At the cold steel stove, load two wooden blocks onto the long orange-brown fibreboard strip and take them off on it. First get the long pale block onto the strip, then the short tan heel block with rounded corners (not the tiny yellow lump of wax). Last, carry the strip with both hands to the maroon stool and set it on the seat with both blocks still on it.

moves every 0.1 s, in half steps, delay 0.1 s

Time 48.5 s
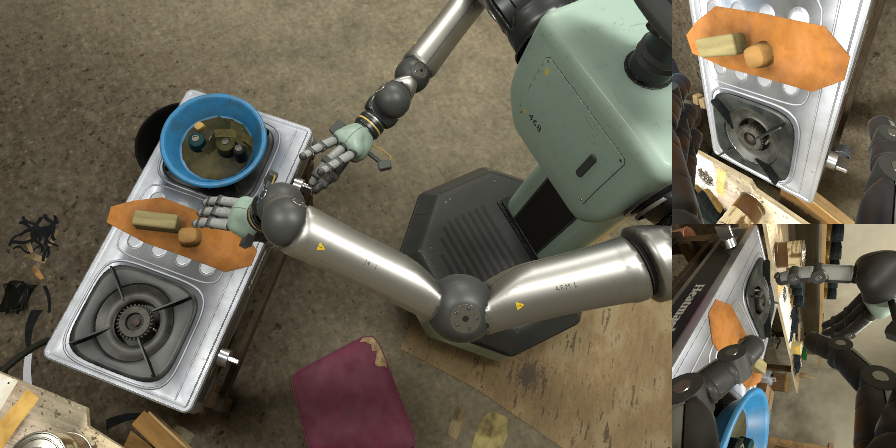C569 R494749371433519428487402486030t500475645i523602630m500523647r477602629e589731484 L454747346456588517583547469126t500576645i523426647m500426647r477426647e549693293

hold
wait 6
R503502499
R503510499e488504503 L503508499e495500515
R503522499e488518503 L503520499e495512515
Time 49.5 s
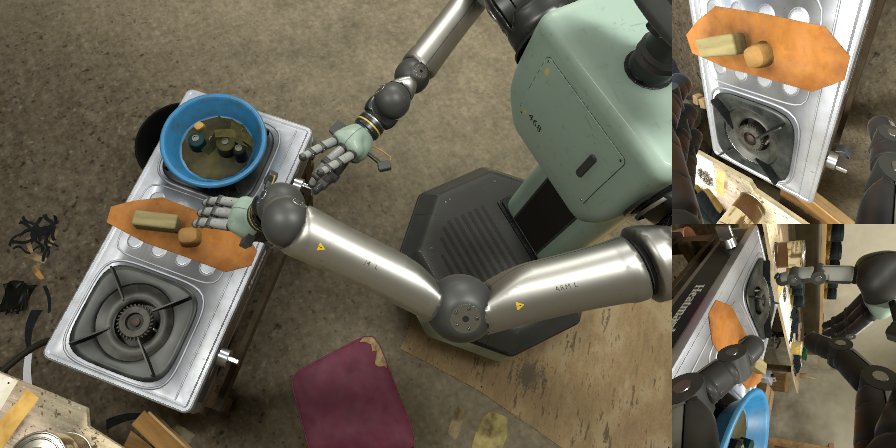C569 R494749370433519428487402486030t500475645i523602630m500523647r477602629e588732484 L454747346456588517583547469126t500576645i523426647m500426647r477426647e549693293

R501534498e490532502 L504534500e495526515
R501542498e494540499 L504544500e496536514
R503550499e496542498 L504550500e498540514
R503546499e496540500 L505546498e496538514
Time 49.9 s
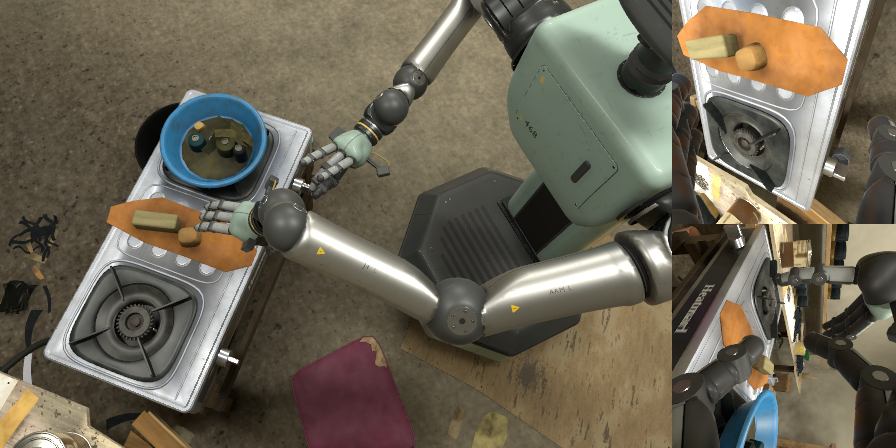C569 R493756370433519428487402486030t500475645i523602630m500523647r477602629e588737483 L454754346456588517583547469126t500576645i523426647m500426647r477426647e549699293

R502540501e493538501 L505540498e496534514
R502538501e493538501 L503538499e495534515
R503542499e493540501 L503540499e495536515
R503542499e493540501 L504542500e496536514
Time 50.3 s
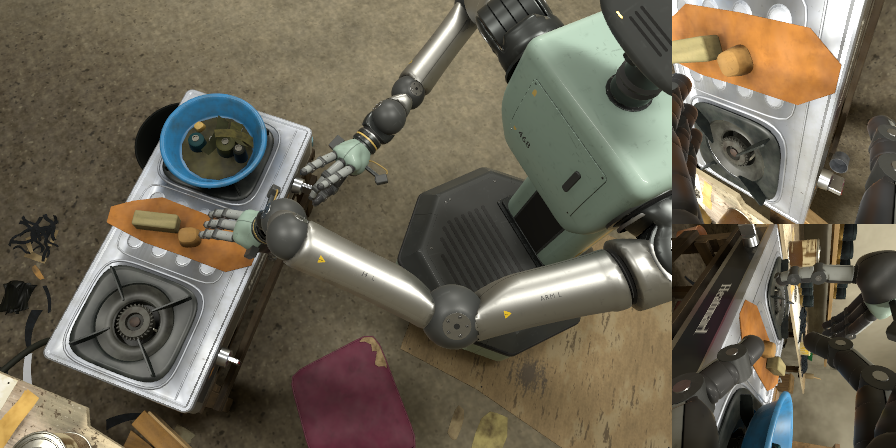C569 R494765370433519428487402486030t500475645i523602630m500523647r477602629e589746483 L454764346456588517583547469126t500576645i523426647m500426647r477426647e549708293

R503542499e493540501 L504542500e496536514
R503540499e493540501 L503540499e496534514
R501540498e493540501 L503538499e495534515
R500536500e493540501 L504536500e496534514
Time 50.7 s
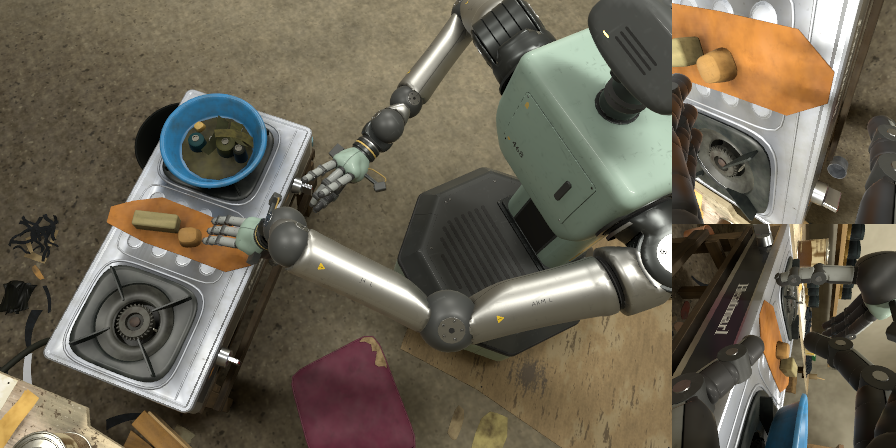C569 R494775370433519428487402486030t500475645i523602630m500523647r477602629e588757483 L454774346456588517583547469126t500576645i523426647m500426647r477426647e549719293

R502540501e493540501 L504538500e496536514
R503542499e493540501 L503540499e496536514
R503540499e493540501 L503540499e496534514
R503530499e492538503 L504530500e494530513
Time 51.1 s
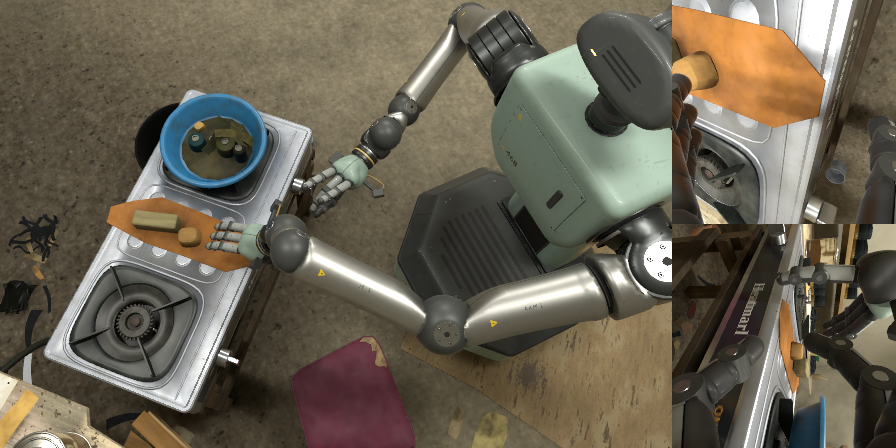C569 R494783370433519428487402486030t500475645i523602630m500523647r477602629e588764483 L454781346456588517583547469126t500576645i523426647m500426647r477426647e549726293

R503518499e492526503 L504516500e494518513
Re493510501 L503506499
hold
hold
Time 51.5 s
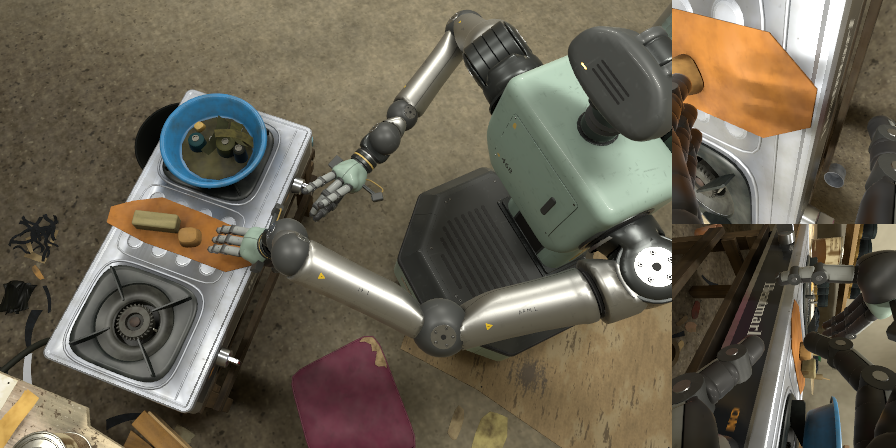C569 R494787370433519428487402486030t500475645i523602630m500523647r477602629e588769484 L454786346456588517583547469126t500576645i523426647m500426647r477426647e549731293

hold
hold
L494512504
L482526509500502500500
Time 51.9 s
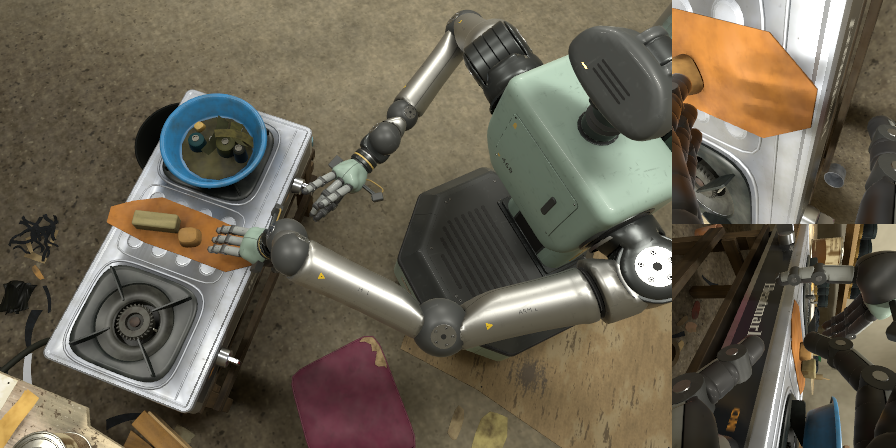C569 R494787370433519428487402486030t500475645i523602630m500523647r477602629e588769484 L454787346456588517583547469126t500576645i523426647m500426647r477426647e548730294

L476536513
L477538511
L487536505
L497530501
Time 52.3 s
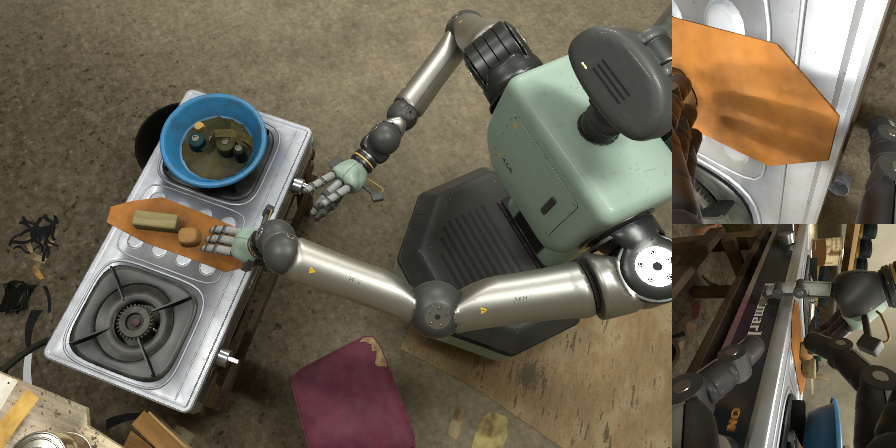C569 R494787370433519428487402486030t500475645i523602630m500523647r477602629e588769484 L449794348457589517583546468126t500576645i523426647m500426647r477426647e547730300

L503518499
hold
hold
hold
hold
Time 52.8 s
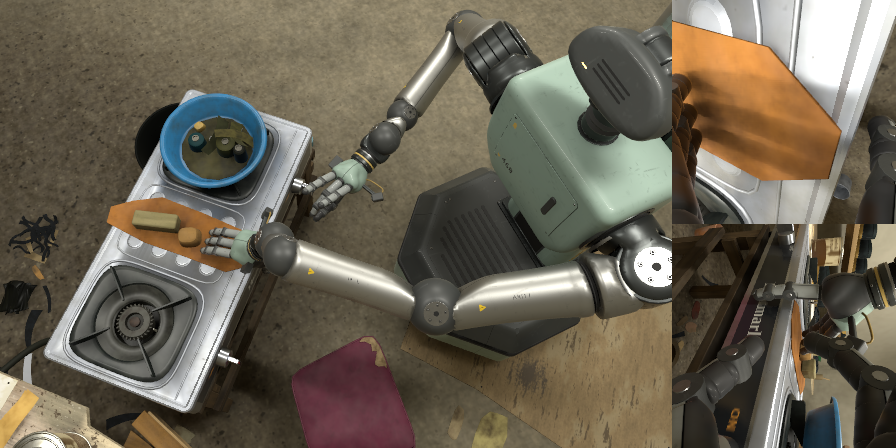C569 R494787370433519428487402486030t500475645i523602630m500523647r477602629e588769484 L448797348456588517582547468126t500576645i523426647m500426647r477426647e547731302

hold
L507500499
L509500500
hold
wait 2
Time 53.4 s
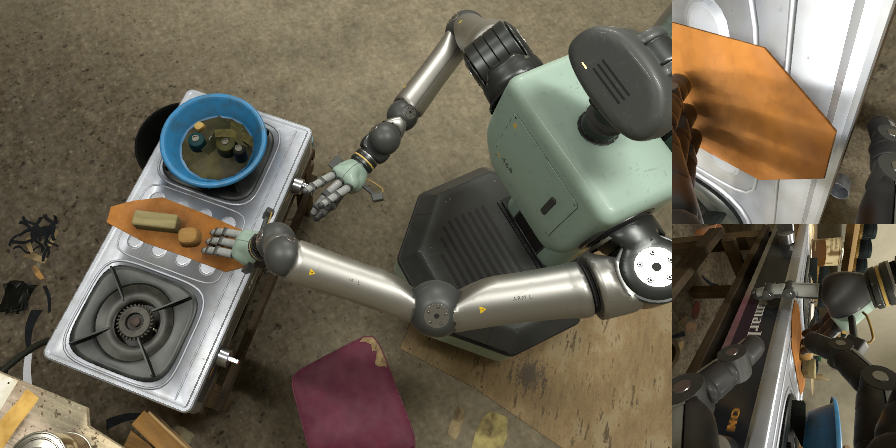C569 R494787370433519428487402486030t500475645i523602630m500523647r477602629e588769484 L449797348456588517582547468126t500576645i523426647m500426647r477426647e547732301

L504502500
L503506499
L503510499
L504510500
L504510500
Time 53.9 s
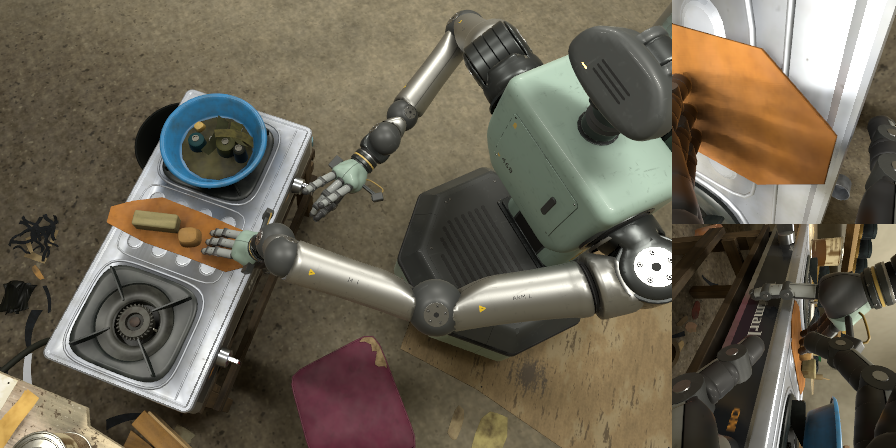C569 R494787370433519428487402486030t500475645i523602630m500523647r477602629e588769484 L448798349456588517582547468126t500576645i523426646m500426646r477426646e548732302

L504498500
hold
hold
L505500498
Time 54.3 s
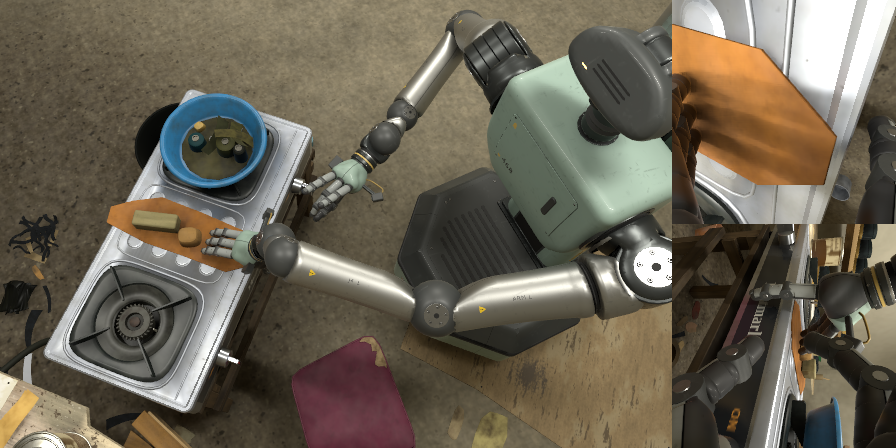C569 R494787370433519428487402486030t500475645i523602630m500523647r477602629e588769484 L448798349456588517582547468126t500576645i523425646m500425646r477425646e548733301

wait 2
L504504500
L502514501
L502520501
L503518499
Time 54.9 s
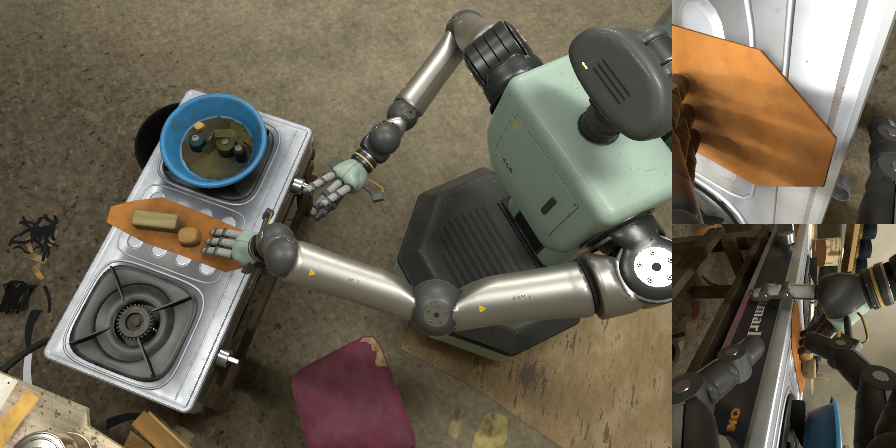C569 R494787370433519428487402486030t500475645i523602630m500523647r477602629e588769484 L448799349455588517582548469126t500576645i523424646m500424646r477424646e548733302

L509514495i500503501m500503501r500503501
L519512493i500504502m500505502r500505502
L527512488i500506502
L538510485i500507503m500507503r500507503
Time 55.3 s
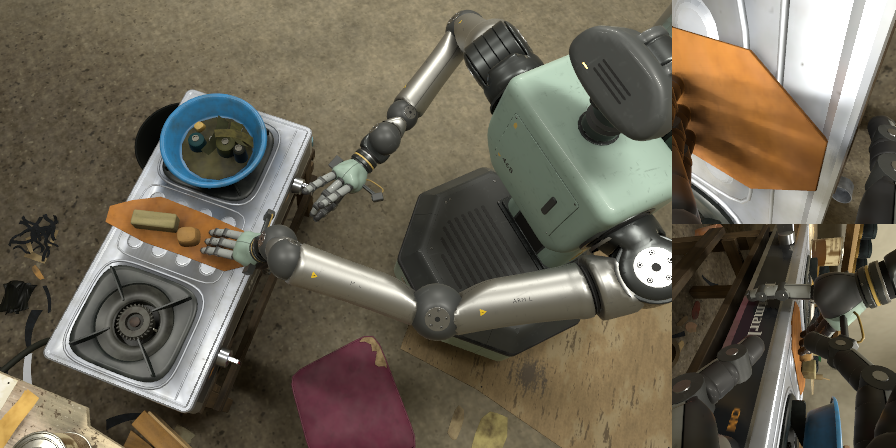C569 R494787370433519428487402486030t500475645i523602630m500523647r477602629e588769484 L449799349454587518581549469126t500576645i523421645m500422645r477421645e549736298

L541512482i500508503m500508503r500508503
L543514483i500509504m500509504r500509504
L543514483i500510504m500510504r500510504
L543514483r500511504
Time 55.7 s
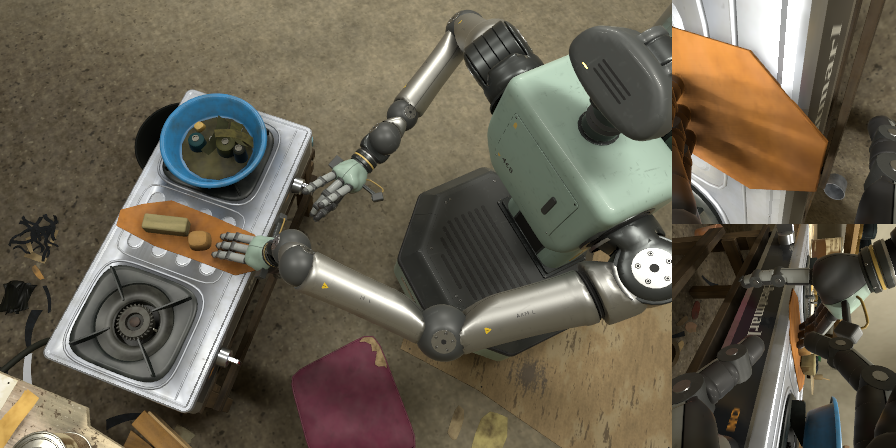C569 R494787370433519428487402486030t500475645i523602630m500523647r477602629e588769484 L456799346454587518581549469126t500576645i523422645m500422645r477422645e552740291

L543514483i500511504m500511504r500511504
L541516482m500512504r500512504
L543516483i500511504m500512504r500512504
L543516483i500511504m500511504r500512504
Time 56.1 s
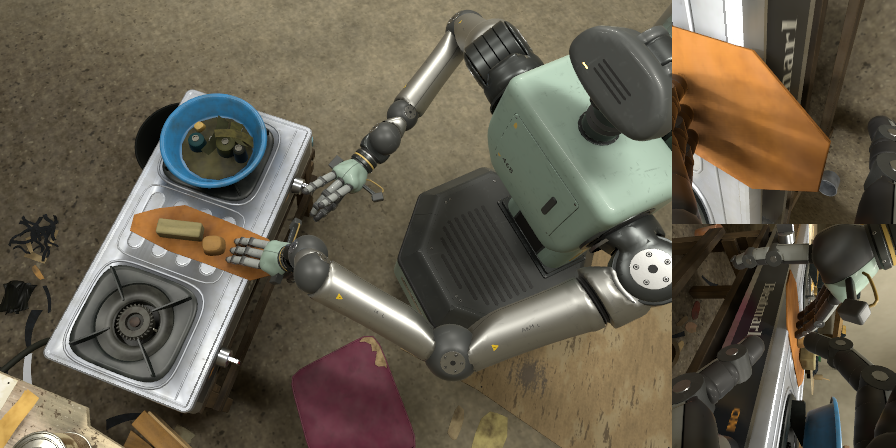C569 R494787370433519428487402486030t500475645i523602630m500523647r477602629e588769484 L463799343454587518581550469126t500576645i523424646m500424646r477424645e556744283

L543516483i500511504m500511504r500511504
L544518481i500511504r500511504
L541516482m500511505r500512505
L535516485i500512505m500512505
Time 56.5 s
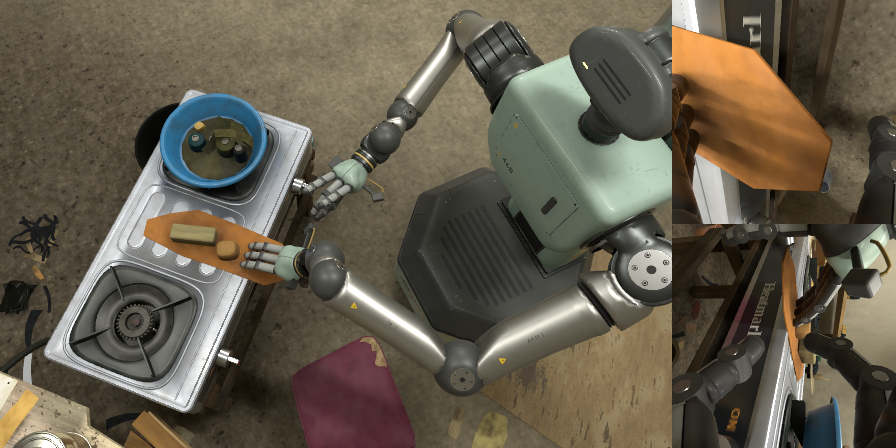C569 R494787370433519428487402486030t500475645i523602630m500523647r477602629e588769484 L471799340453587518581550469126t500576645i523425646m500425646r477425646e560748277

L527516488
L518518491m500512504
Lr500512504
L509518495
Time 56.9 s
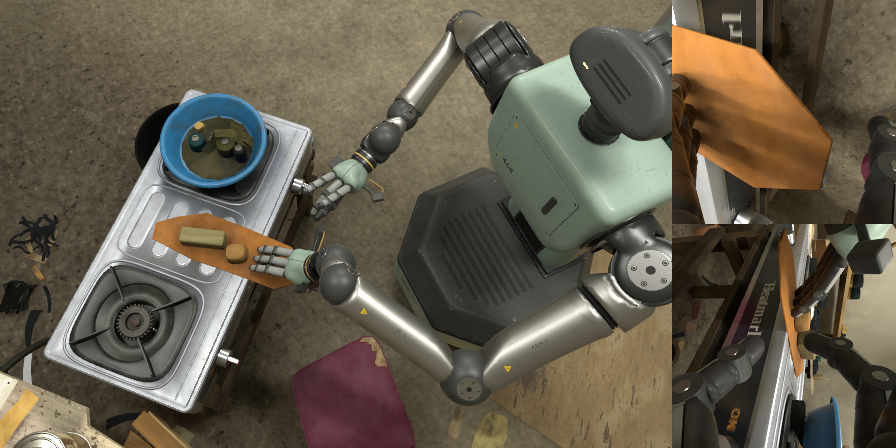C569 R494787370433519428487402486030t500475645i523602630m500523647r477602629e588769484 L475799338453587518581550469126t500576645i523425647m500425647r477425647e562749274

Li500511503
L507512494t500497500i500507501m500507501r500507501
L507494494498502495500t500494500i500508500m500508500r500508500
L503482495501508498500t500491500i500510500m500510500r500510500e491476496
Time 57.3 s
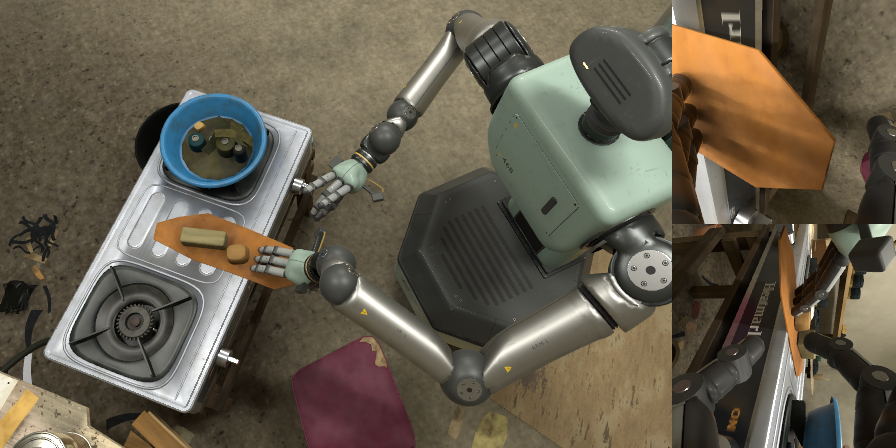C569 R494787370433519428487402486030t500475645i523602630m500523647r477602629e588769484 L476798338454587518581550469126t500574645i523427647m500427647r477427647e562749274

L494486495507514510500t500490500i500510500m500510500r500510500e507490479
L487492494511520518500t500490499i500509499m500509499r500510499
L485500493513522524500t500492499i500510499m500510499r500510499
L483498494517522525500t500494500i500511500m500511500r500510500
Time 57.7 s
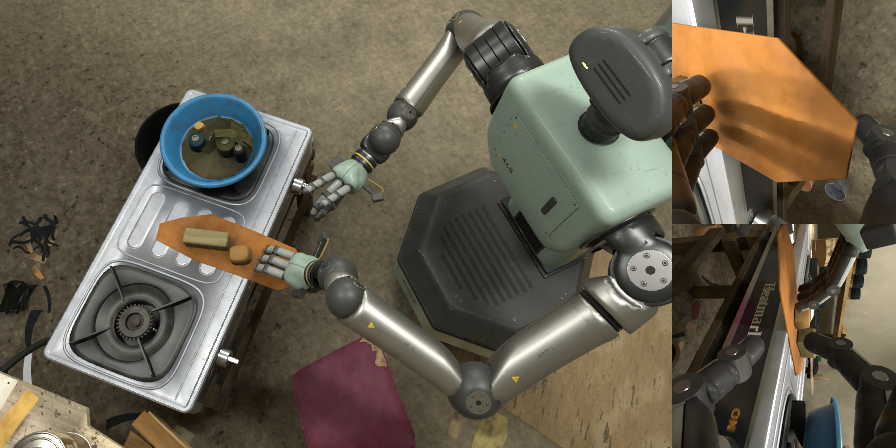C569 R494787370433519428487402486030t500475645i523602630m500523647r477602629e588769484 L474796337449581529572559463104t500562645i523441647m500441647r477441647e565749268

L485500495517524525500t500494500i500511500m500511500r500510500
L485500493517524525500t500493500i500511500m500511500r500511500
L487500494517522525500t500492500i500511500m500511500r500512500
L488500497520522524500t500491500i500511500m500511500r500512500
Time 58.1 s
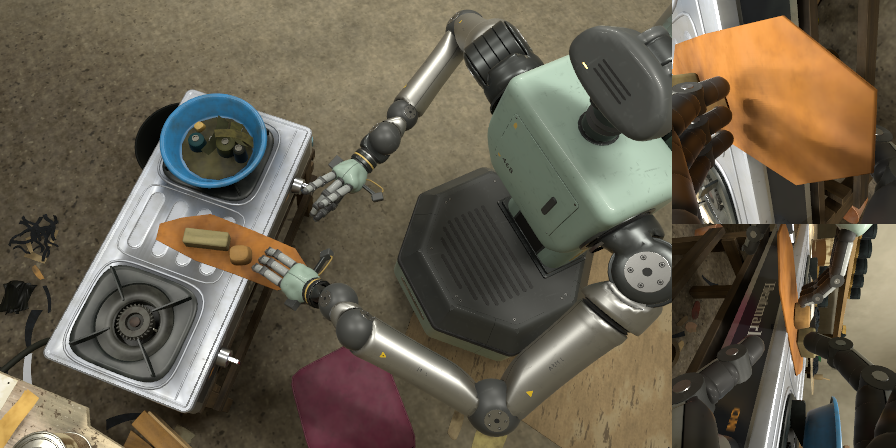C569 R494787370433519428487402486030t500475645i523602630m500523647r477602629e588769484 L470795337442566547553575460084t500556645i523454647m500454646r477454646e574754261

L491502500520522523500t500491500i500512500m500512500r500512500
R501502494501500498500t500501500i500501499m500498500 L492502498519522520500t500490500i500512500m500512500r500512500
R498504479503500497500t500504499i500499500m500493498r500498502 L495502502521520516500t500490500i500512500m500512500r500512500
R494508460508498493500t500501500i500501499m500499500r500501500 L495500502523520517500t500490500i500512500m500512500r500512500
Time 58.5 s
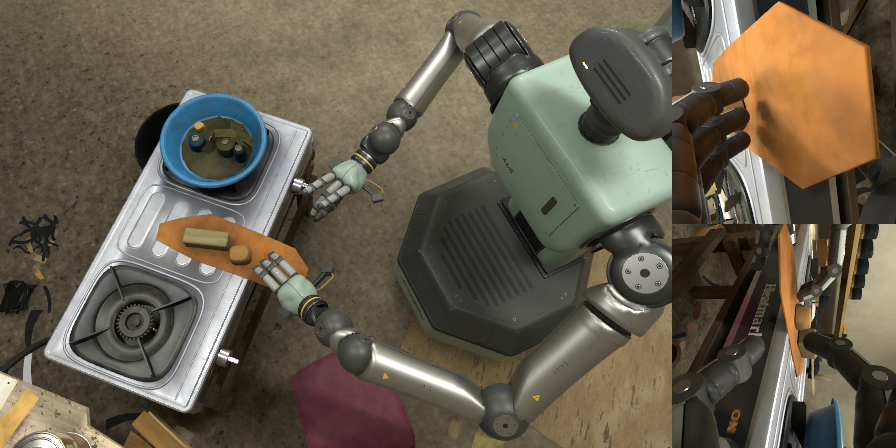C569 R493787369433520429486402485028t500476645i523601630m500522647r477602629e588769483 L467795337442549565533587464061t500546645i523468647m500468647r477468647e579759259

R489514438514498489500i500503497m500501500 L497502503523520517500t500490500i500505500m500505500r500505500
R485518423516498485500i500503498 L495502502523520517500t500489500i500505500m500505500r500505500
R486518416516498485500i500504497 L495502502523520517500t500488500
R487516423515498487500i500502498 L497500503521520516500t500488500
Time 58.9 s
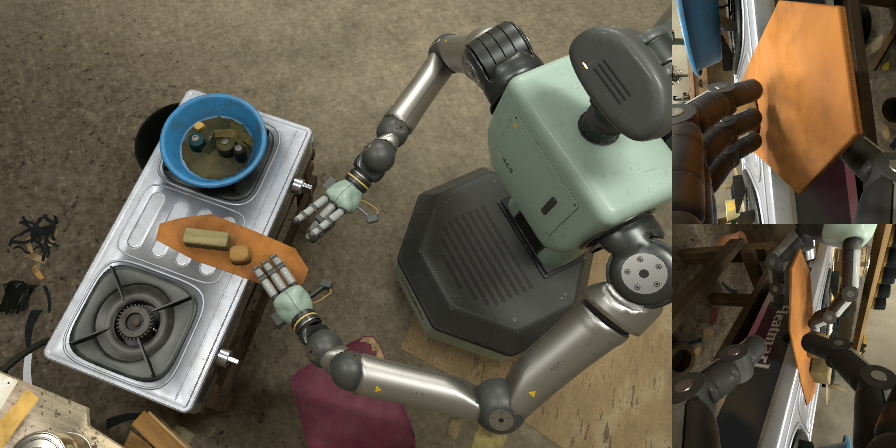C569 R490791355436533430478406476026t500477645i523601631m500521646r477602630e578779474 L466795338448529580517596476041t500535645i523476647m500476647r477476647e579761262

R490512440513498491500 L497500503516516512500t500494498i500504499m500504499r500503499
R495508463508498493500i500501499 L499500502509510509500t500498499i500501500m500501500r500501500
L502500501505504504500t500497500
Lt500495499i500502500m500502500r500501500
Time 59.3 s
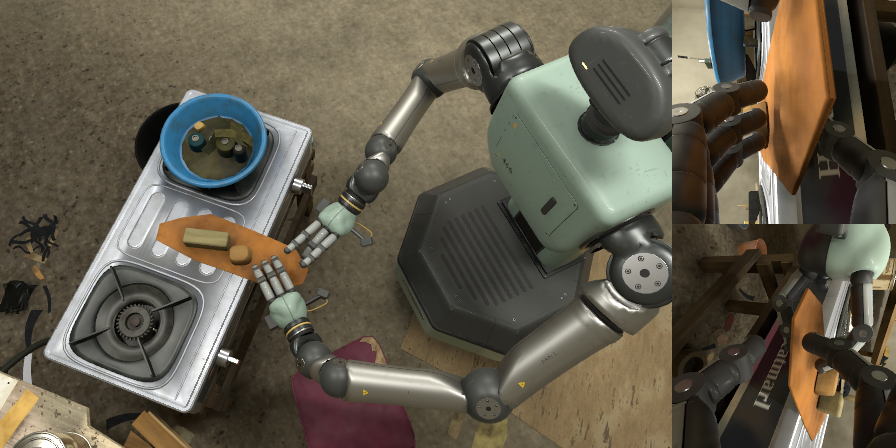C569 R488793344439542433472409469027t500477645i523601631m500521646r477602630e568786461 L465794339455517588507599485030t500527644i523479646m500479646r477479646e574760267

Lt500500501i500499500m500499500r500499500
Lt500498500i500502500m500502500r500502500
Lt500496500i500505500m500504500r500504500
Lt500495500i500505500
Lt500495500i500505500m500505500r500504500
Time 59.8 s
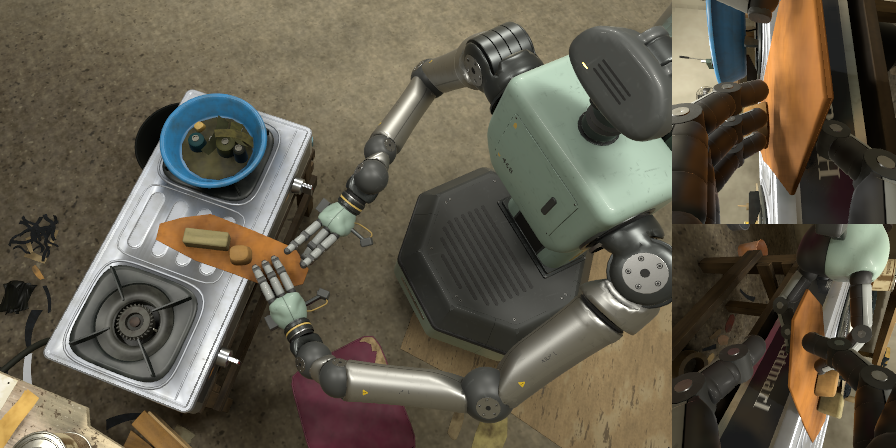C569 R488793344440542433472409468027t500477645i523602630m500521646r477602630e567786461 L465795339455517588507599485026t500524645i523481646m500480646r477480646e574760267

Lt500496500i500505500m500505500r500504500
Lt500496500i500505500r500504500
Lt500496500i500502500m500505500r500504500
R502502496 Lt500496500i500499500m500499500r500504500
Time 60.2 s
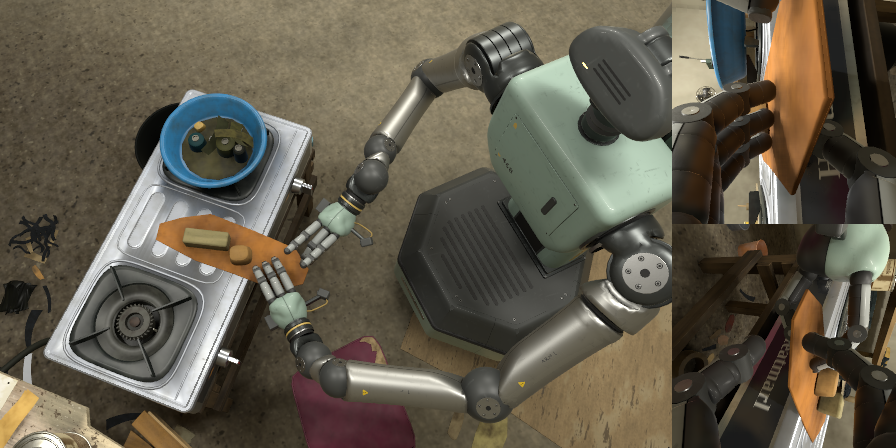C569 R488793344440542432472409469027t500477645i523602630m500521646r477602630e567786461 L465794339455517588507599485015t500518645i523486647m500486647r477485646e574760267

Lt500496500m500499500r500505500
Lt500496500r500499500
Lt500496501
Lt500496501
Lt500495500
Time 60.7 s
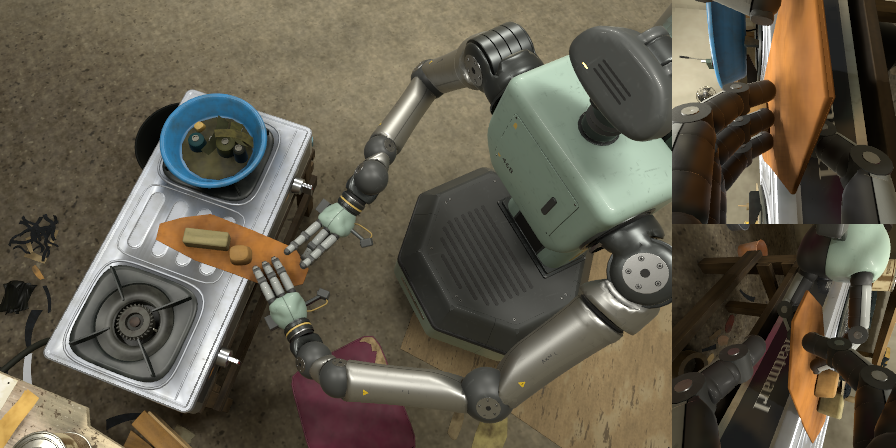C569 R488793344440542433472409469027t500477645i523602630m500521646r477602630e567786460 L465794339455517588507599485011t500513645i523485647m500485647r477485647e574760267

Lt500494500r500501500
Lt500496498i500503499m500502499r500502499
Lt500490495i500507498m500507498r500507498
Lt500482489i500512495m500512495r500512495
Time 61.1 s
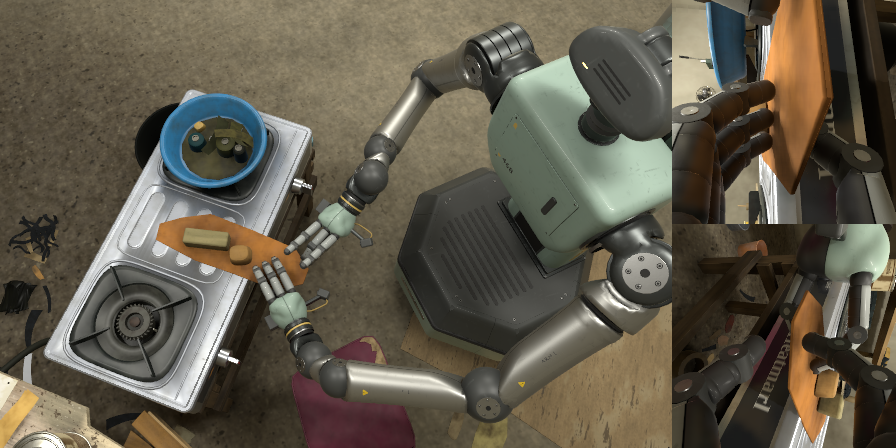C569 R488793344440542432472409469027t500477645i523602630m500521646r477602630e567786460 L465794339455517588507599485005t500507644i523485647m500485647r477485647e574760267

Lt500477485i500515494m500515494r500515494
Lt500479486
R502500501 Li500514495m500514495r500514495
hold
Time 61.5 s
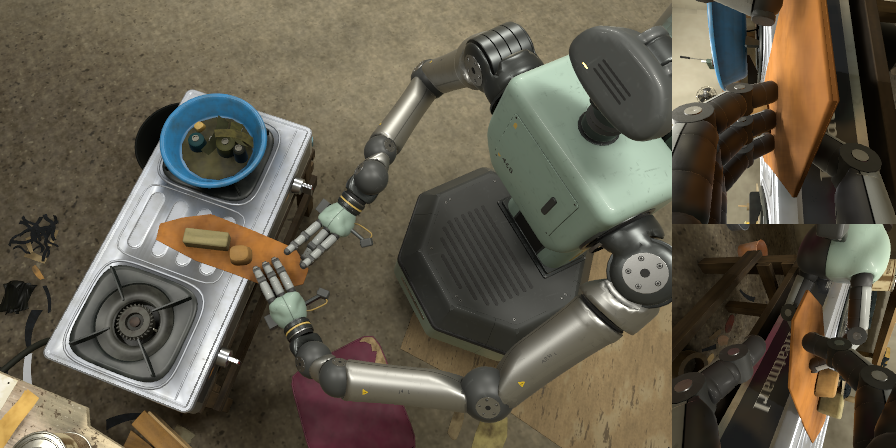C569 R488793344440542432472409469027t500477645i523602630m500521646r477602630e567786460 L465794339455516588507599485000t500504642i523488646m500488646r477488646e573760267

hold
R494500489
R488500479
R483500475502500501500
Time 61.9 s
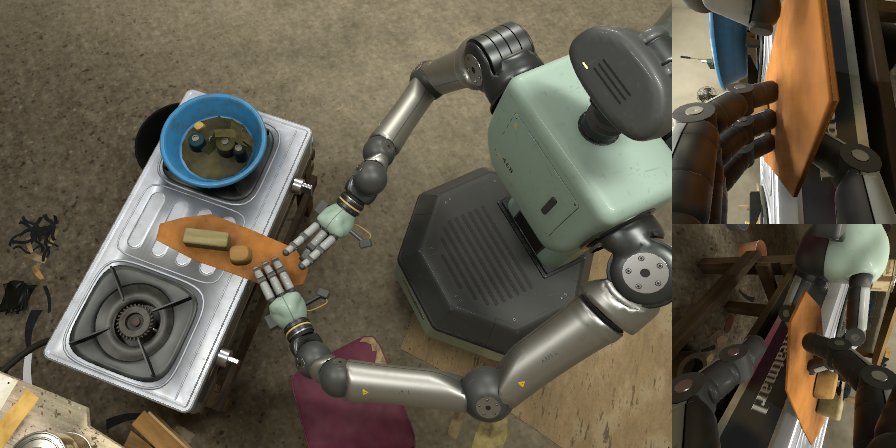C569 R487793343440542432472409469027t500477645i523602630m500521646r477602630e566787460 L465794339455516588507599485000t500504642i523488646m500488646r477488646e574760267

R480500476
R480498476
R484498477
R493498486
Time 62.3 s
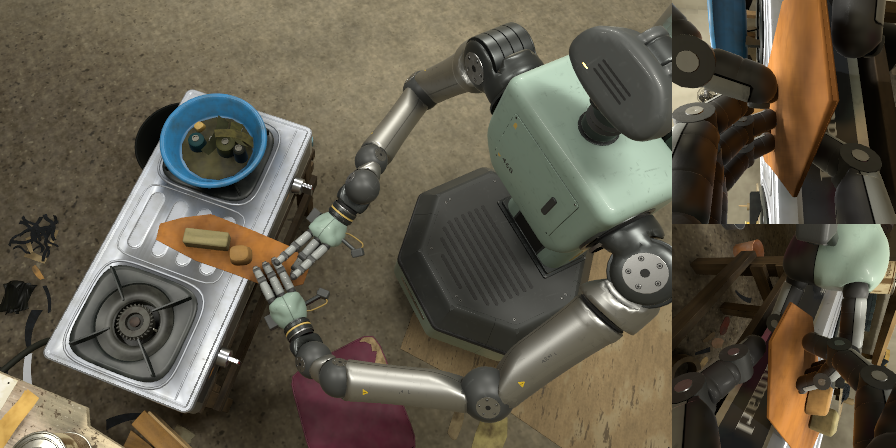C569 R483792338439543433472410468027t500477645i523602630m500521646r477602630e562788454 L465794339455516588507599486000t500504642i523488646m500488646r477488646e574760267

hold
R503502499
Rt500501500i500501499m500499500
Rt500504500m500496500
hold
Rt500504500m500496500
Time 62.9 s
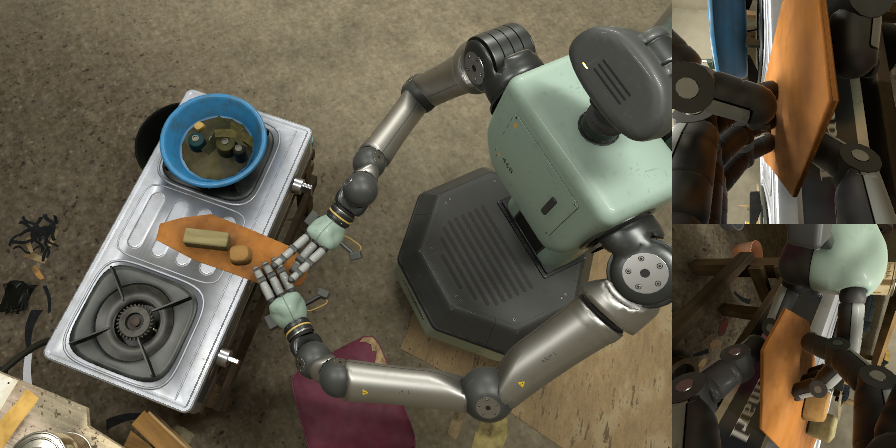C569 R482792337440543433472410468022t500479645i523601631m500519646r477602630e561789452 L465794339455516588507599486000t500504642i523488646m500488646r477488646e574760267

Rt500504500m500496500
Rt500504500m500496500
Rt500504500m500496500
Rt500504500m500496500
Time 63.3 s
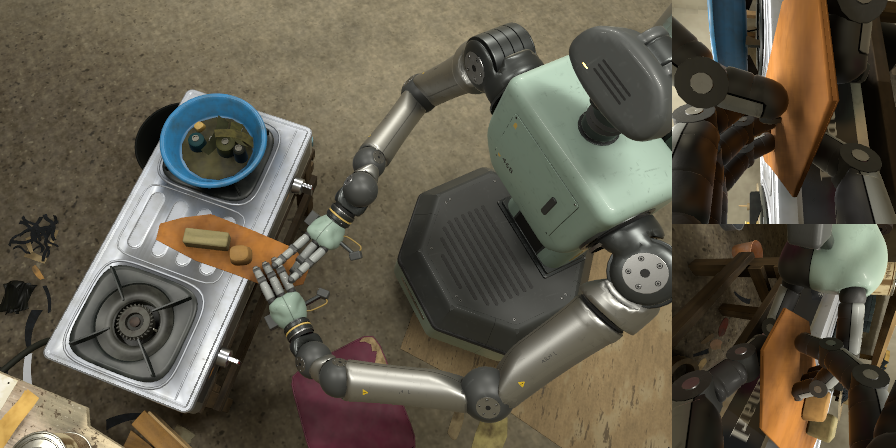C569 R482792337440543433472410468014t500483645i523601631m500515646r477602630e561789452 L465794339455516588507599486000t500504642i523488646m500488646r477488646e574760267

Rt500504500m500496500
Rt500504500m500496500
Rt500504500m500496500
Rt500504500m500495500 Lt500480488i500514494m500514494r500514494
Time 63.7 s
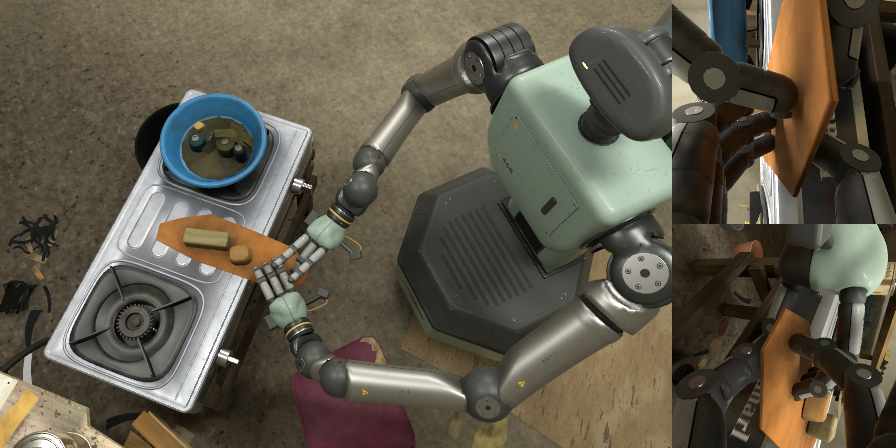C569 R482792337440543433472410468006t500487645i523601631m500511646r477602630e561789452 L465794339455516588507599486000t500504642i523488646m500488646r477488646e574760267

Rt500504500m500501500
Rt500501499m500496498
Rt500506497i500499500m500488494r500499501
Rt500511494i500496503m500479490r500496504
Rt500513494i500494505m500478489r500492506
Ri500495504r500492506
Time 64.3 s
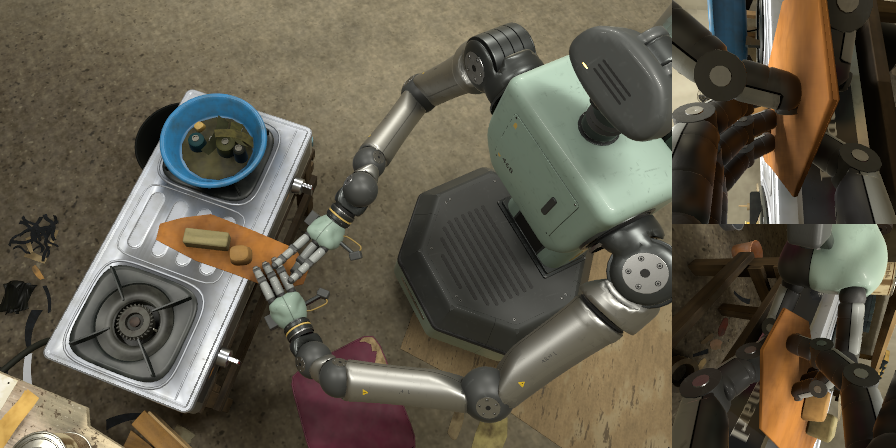C569 R482792337439543433472410468001t500490644i523597634m500508646r477600631e561789452 L465794339455516588507599486000t500504643i523488646m500488646r477488646e574760267

Ri500496503m500480490r500494505
Rr500493504
Ri500497502r500493504
Rr500494504
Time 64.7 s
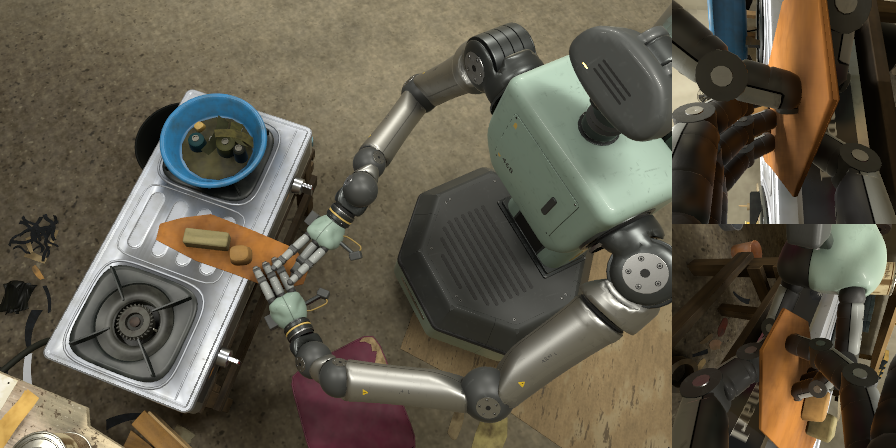C569 R482792337439542433472409468000t500490644i523591639m500508646r477590639e561789452 L465794339455516588507599486000t500504643i523488646m500488646r477488646e574760267

Rr500493504
R502502501i500499501r500493504
R502504501i500498501r500496502
Ri500499501r500497501
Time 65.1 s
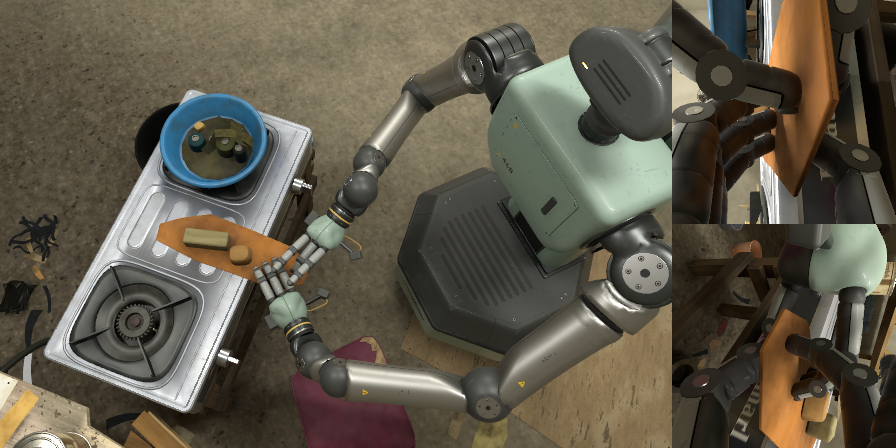C569 R482792337439542433472409468000t500490644i523589640m500508646r477583643e561789452 L465794339455516588507599486000t500504643i523488646m500488646r477488646e574760267

hold
hold
R502494501501500498500r500498501 L498490499504500502500
R499482502502500496500 L496476500505500503500
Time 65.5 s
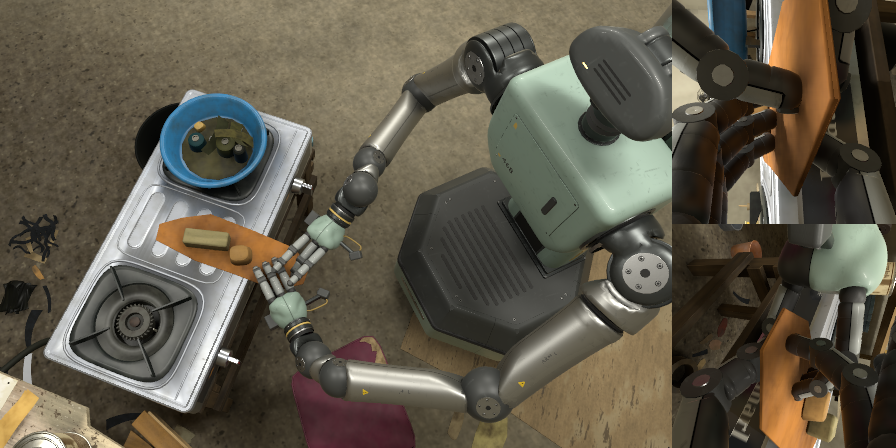C569 R482792337439542433472409468000t500490644i523587642m500508646r477580644e561789452 L465794339455516588507599485000t500504643i523488646m500488646r477488646e574760267

R500466500 L496458498505500503500
R509456495503498499500 L504448495
R528460482502494501500 L524452480499498502500
R546472468502488501500 L545464466499494502500
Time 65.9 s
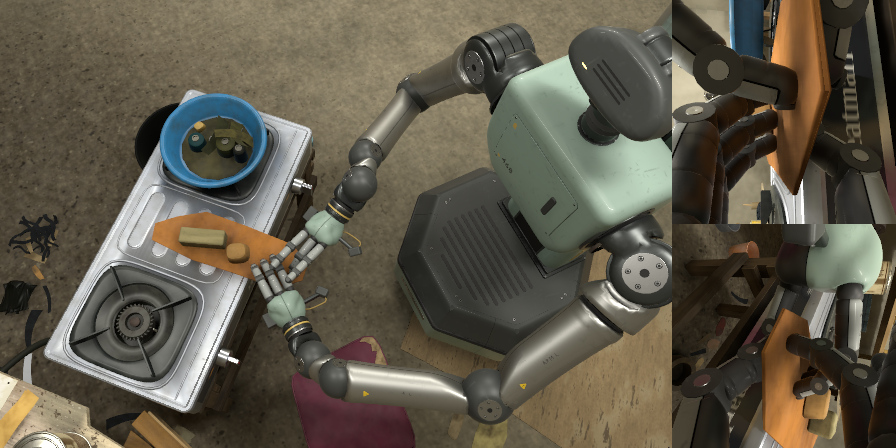C569 R482785337440543432471410468000t500491644i523587641m500508646r477578645e557788451 L465787339455513588506599489000t500505643i523489646m500489646r477490645e574759265

R559486459500486500500 L558480456500492500500
R564498457501484498500 L561490453500492500500
R565504455501484498500 L564496452500492500500e567510456
R565504455500484500500 L564496452501492503500
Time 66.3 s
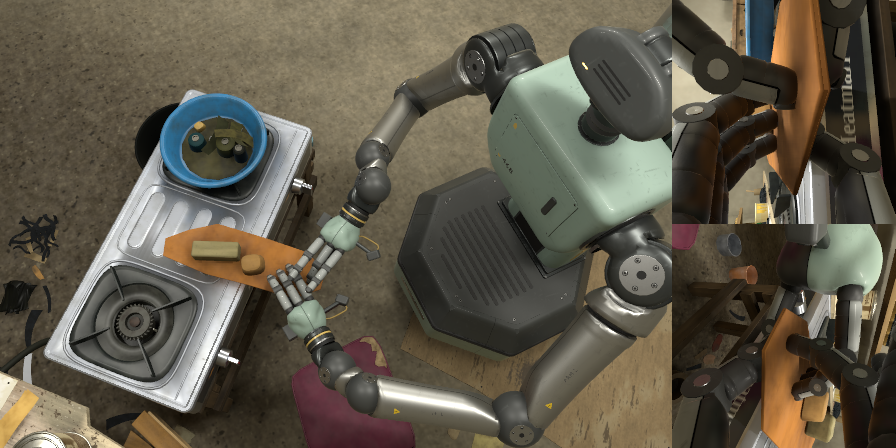C569 R493781329447543427475410465000t500491644i523587641m500508646r477578645e556789447 L476783330450513585507599489000t500505643i523489646m500489646r477490645e589764255

R565504455500482500500 L564496452501494503500
R565504455500482500500 L561496453500494500500t500479487r500511495
R565506455502484501500 L561498453500492500500
R565506455502484501500 L564500452500492500500
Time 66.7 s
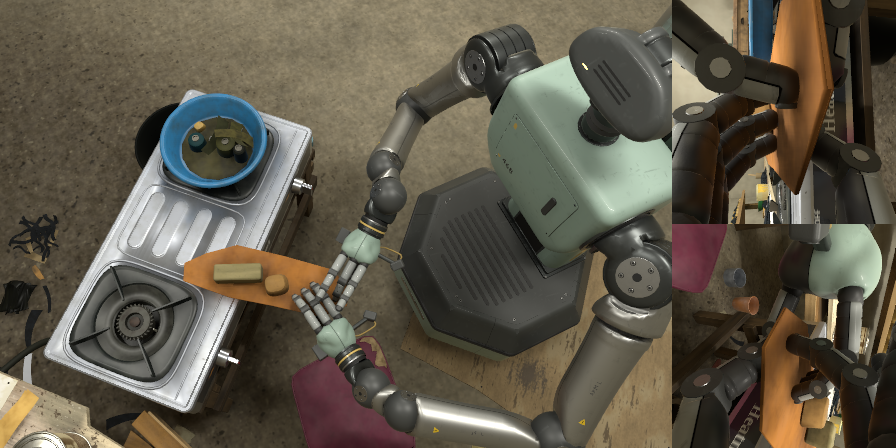C569 R506781320456543421479410463000t500491644i523587641m500508646r477578645e557791443 L489782319444513582507599489000t500505643i523489646m500489646r477490645e606765246

R565506455500482500500 L564498452500494500500
R563506454501482498500 L561498453502494501500
R562506456501484498500 L560500455502492501500
R564504457500484500500 L561500453500492500500
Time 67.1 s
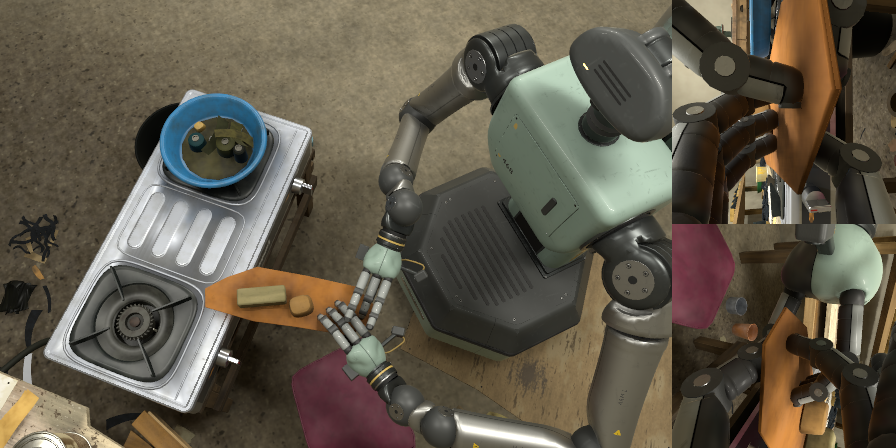C569 R519781310466543416484410461000t500491644i523587641m500508646r477578645e559793437 L502782309439513578508599490000t500505643i523489646m500489646r477490645e624763240

R565504455500482500500 L563498454499492502500
R565504455500482500500 L563500454500492500500
R565506455500484500500 L563500454500494500500
R562506456500484500500 L560500455500494500500e556452484
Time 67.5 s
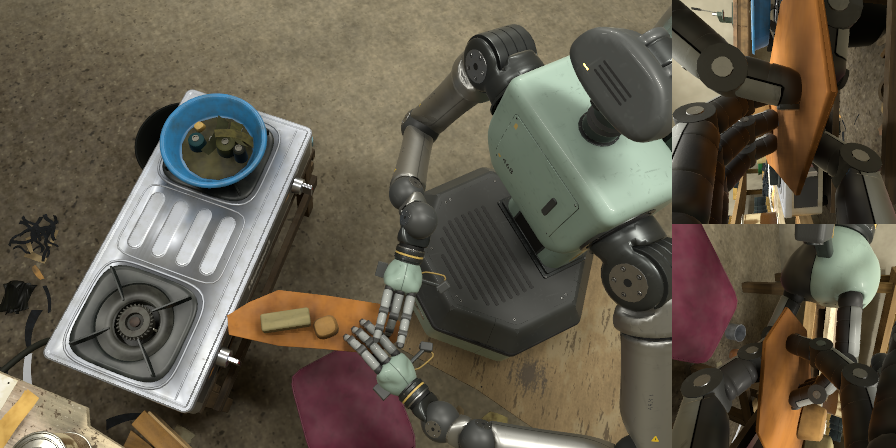C569 R532781301476542413488409459000t500491644i523587641m500508646r477578645e560795430 L516782298434513574509599491000t500505643i523489646m500489646r477490645e641756236

R562504456500482500500 L560500455500492500500e553448485
R562506456502482501500 L560500455500492500500e552444487
R564506457502484501500 L560500455500492500500
R562504456500484500500 L559500454500492500500
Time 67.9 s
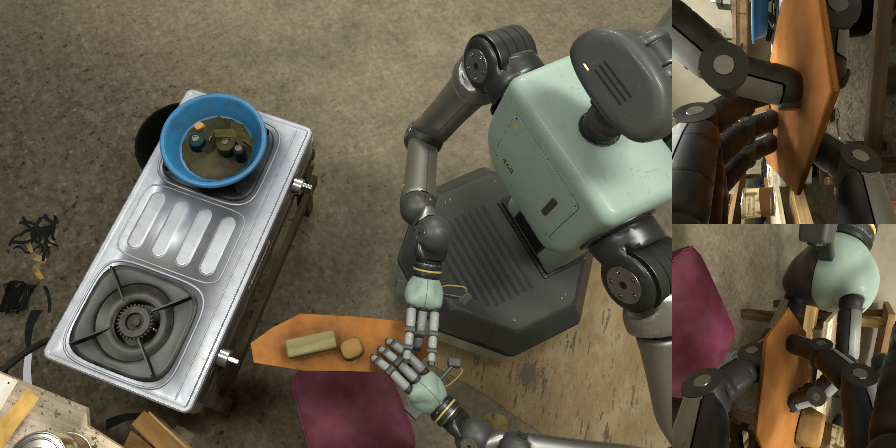C569 R545781292486542411493409458000t500491644i523587641m500508646r477578645e562796422 L529782288430513570509599491000t500505643i523489646m500489646r477490645e654744233

R562504456500484500500 L558500456499492502500
R560504460500484500500 L557500458500492500500
R554504463500486500500 L550500464500494500500
R545504470500488500500 L538500469502496501500
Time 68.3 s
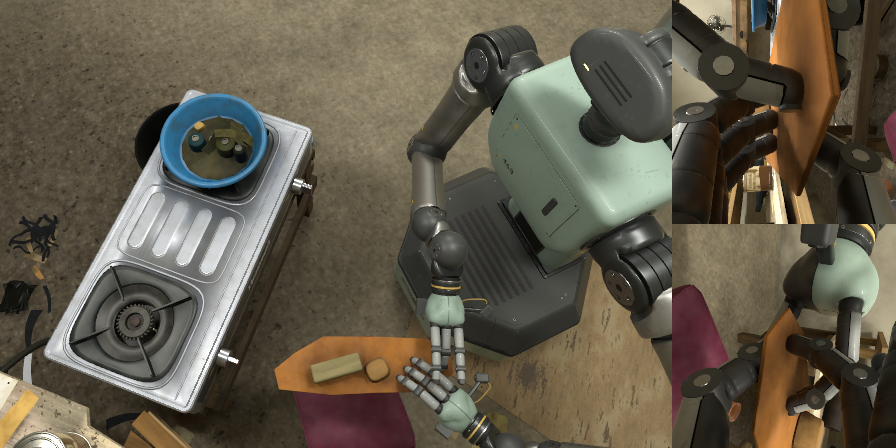C569 R557781283496542409498409458000t500491644i523587641m500508646r477578645e563797414 L542782278425513565510599491000t500505643i523489646m500489646r477490645e662727230

R532506478500490500500 L528500478502496501500
R525506485 L518500484
R515504491502496501500 L510500493
hold
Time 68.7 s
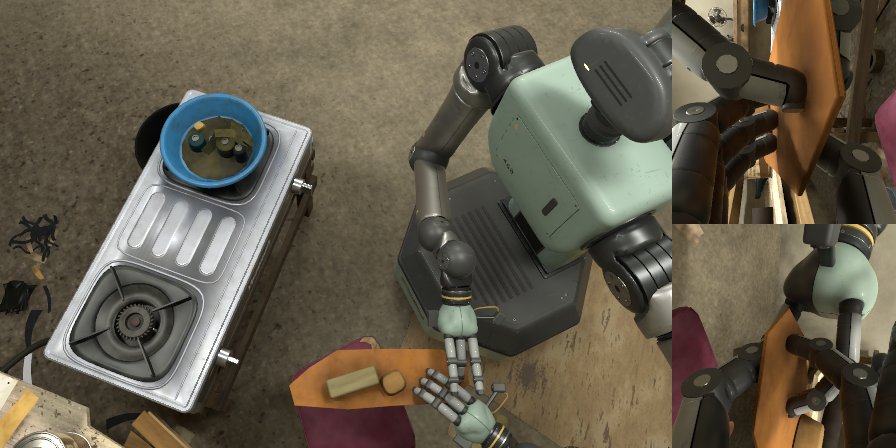C569 R564781278501542409500409458000t500491644i523587641m500508646r477578645e564796410 L548782273424513563510599492000t500505643i523489646m500489646r477490645e662718229

hold
hold
Re490498502
Re472492504
